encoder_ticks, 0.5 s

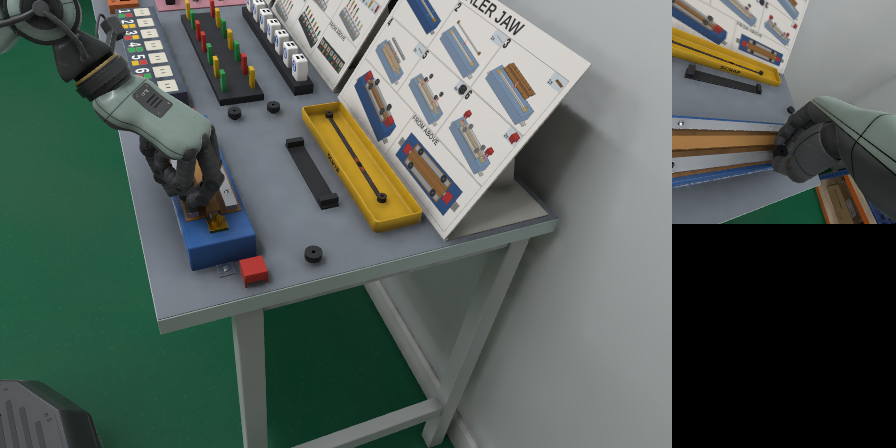R joints 5 -5 103 -24 -70 43, 526 -103 875, 0 0 -100, 71 -71 0, 16, tips 20 39 148, 31 75 150, 8 73 149, -13 52 68. Torso joints 789. Base. Camera 375 -690 1361, 42 60 -68, 86 -51 7
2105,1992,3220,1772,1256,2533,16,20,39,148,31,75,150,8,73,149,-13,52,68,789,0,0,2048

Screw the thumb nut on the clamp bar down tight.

2016,2117,3080,1623,962,3022,1,23,55,143,29,65,147,8,67,147,-13,52,68,789,0,0,2048
